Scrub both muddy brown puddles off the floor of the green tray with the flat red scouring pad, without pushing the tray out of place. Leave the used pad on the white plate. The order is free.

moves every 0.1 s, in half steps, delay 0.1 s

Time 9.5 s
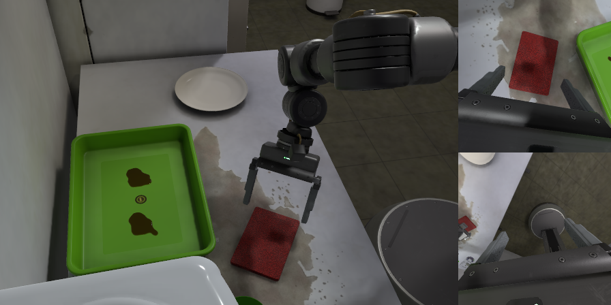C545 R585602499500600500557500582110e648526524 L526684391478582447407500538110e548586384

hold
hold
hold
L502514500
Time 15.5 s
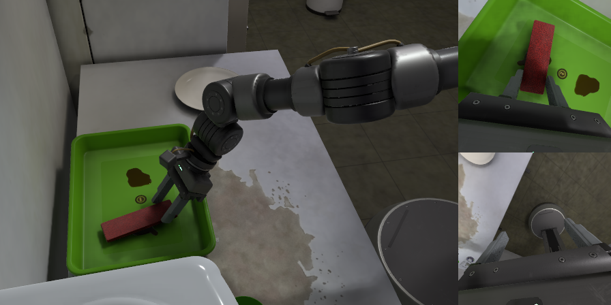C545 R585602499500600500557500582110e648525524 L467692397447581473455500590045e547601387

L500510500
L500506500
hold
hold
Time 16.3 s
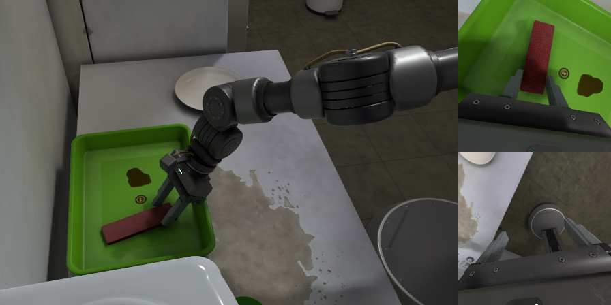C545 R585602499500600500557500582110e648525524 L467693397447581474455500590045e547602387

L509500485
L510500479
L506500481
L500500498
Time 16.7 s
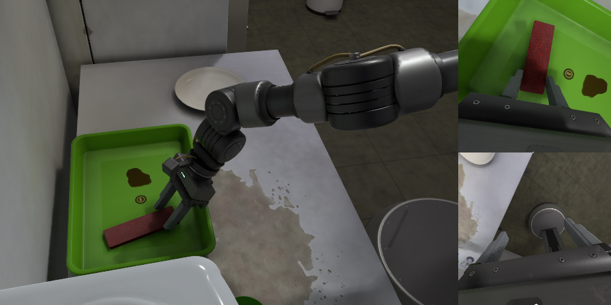C545 R585602499500600500557500582110e648525524 L469693394447581474455500590045e548602384

L495500513e499508506
L489500527
L483500532
L485500532
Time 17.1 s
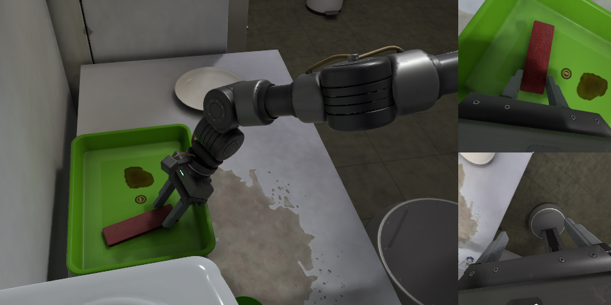C545 R585602499500600500557500582110e648526524 L467693397447581474455500590045e547603385

L490500521
L499500506
L505500489
L511500475
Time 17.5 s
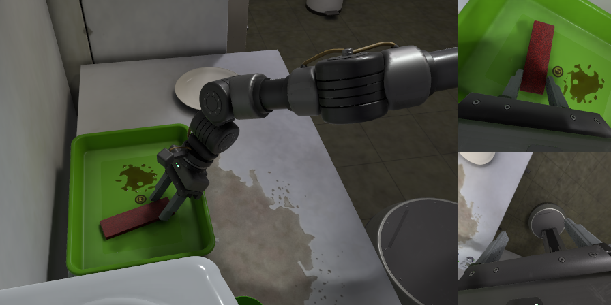C545 R585602499500600500557500582110e648526524 L466693400447581474455500590045e546604390

L515500466
L515500468
L512500479
L504500496
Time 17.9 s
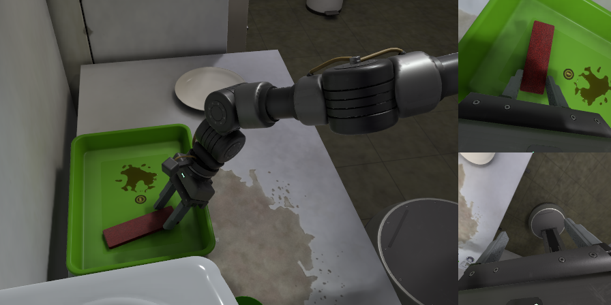C545 R585602499500600500557500582110e648526524 L468693395447580474456500590045e548603384

L495500511500500498500
L488500523
L487498529
L489492531
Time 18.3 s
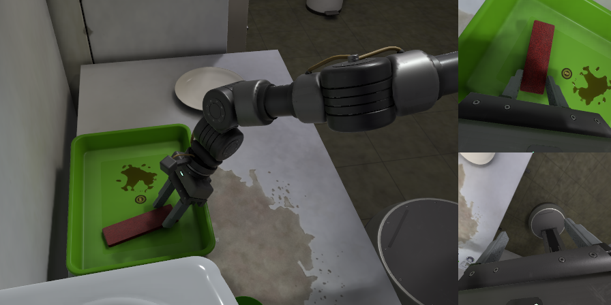C545 R585602499500600500557500582110e648526524 L468693396448581474456500590045e547603385

L491486533
L491482549
L489482569
L485488586
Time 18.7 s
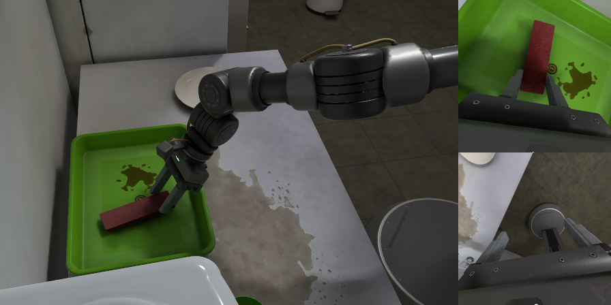C545 R585602499500600500557500582110e648526524 L466691404447581474456500590045e546603392

L484494594
L485504586
L488508576
L491514553
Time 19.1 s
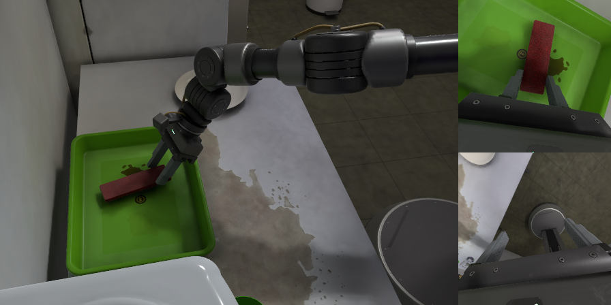C545 R585602499500600500557500582110e648526524 L462690423448581474456500590045e544606409

L496514535
L497514514
L498510504
hold
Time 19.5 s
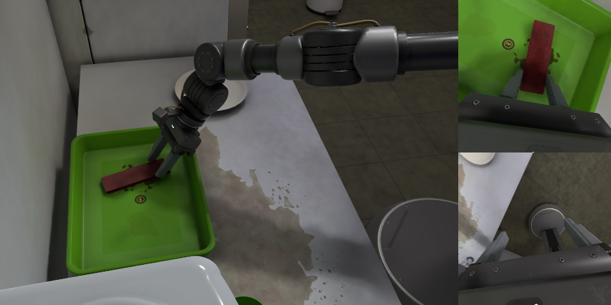C545 R585602499500600500557500582110e648526524 L461693429448581473455500590045e545610420

L502500500
L505500491
L507500485
L508500479
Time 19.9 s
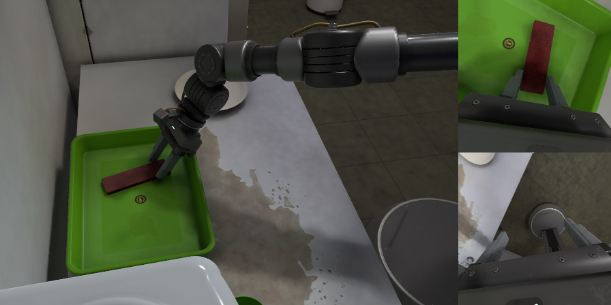C545 R585602499500600500557500582110e648526524 L461693429447581474456500590045e545610419

L508500481
L504500496
L495500513
L487500528
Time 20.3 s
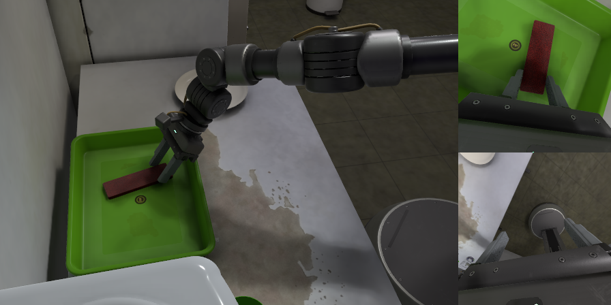C545 R585602499500600500557500582110e648526524 L463693426447581474456500590045e545609415

L483500534
L485500530
L490500521
L498500504
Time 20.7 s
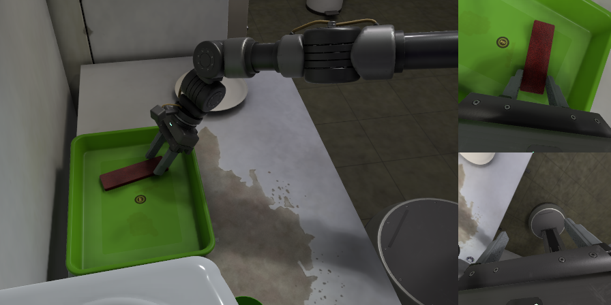C545 R585602499500600500557500582110e648526524 L459693432448581474456500590045e546612425

L505500489
L511500473
L517500466
L517500468500500500500
